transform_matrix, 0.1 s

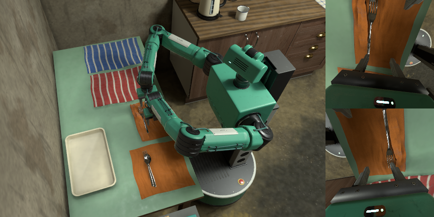R 478 -229 873, 0 3 -100, 100 -2 0, 63. L 478 -90 874, -1 -4 -100, -100 2 1, 63. Base. Camera 721 729 2139, -20 -56 -80, -95 31 2
right matrix: 0.021 1.000 0.001 0.478 0.999 -0.021 0.028 -0.229 0.028 0.000 -1.000 0.873; gripper: 0.063
left matrix: -0.019 -1.000 -0.011 0.478 -0.999 0.020 -0.037 -0.090 0.037 0.010 -0.999 0.874; gripper: 0.063
base: 0.000 0.000 0.000

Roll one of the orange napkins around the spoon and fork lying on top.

right matrix: 0.022 1.000 -0.003 0.442 0.999 -0.022 0.028 -0.230 0.028 -0.003 -1.000 0.865; gripper: 0.057
left matrix: -0.019 -1.000 -0.015 0.442 -0.999 0.020 -0.039 -0.089 0.039 0.015 -0.999 0.866; gripper: 0.057
